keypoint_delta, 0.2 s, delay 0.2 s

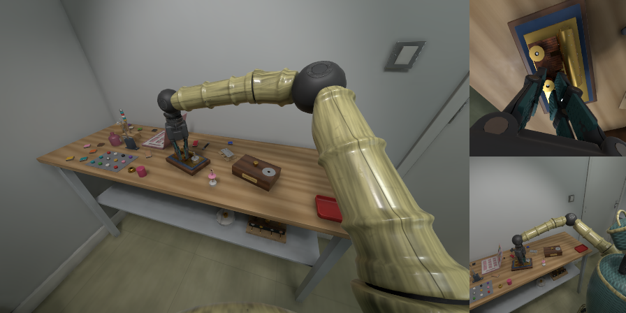R -236 394 590, 1 100 0, 93 -1 35, 17. Head -2 35. Camera 468, 0 57 82, 100 0 0

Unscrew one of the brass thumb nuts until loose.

R500500500522500484475500517
